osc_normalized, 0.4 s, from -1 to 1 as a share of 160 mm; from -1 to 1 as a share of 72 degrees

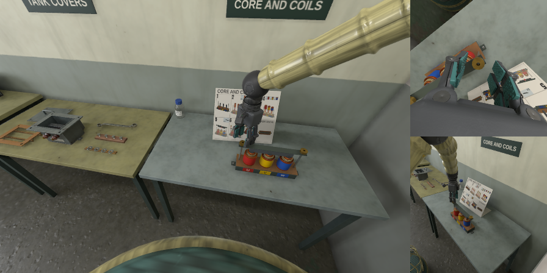R 641 -58 181, -1 0 -100, 74 67 0, 55. Base. Camera 132 14 644, 72 13 -68, 18 -98 0

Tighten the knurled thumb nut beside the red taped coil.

[0.000, -0.003, 0.426, 0.000, 0.000, 0.000, 0.02, 0.000, 0.000, 0.000]
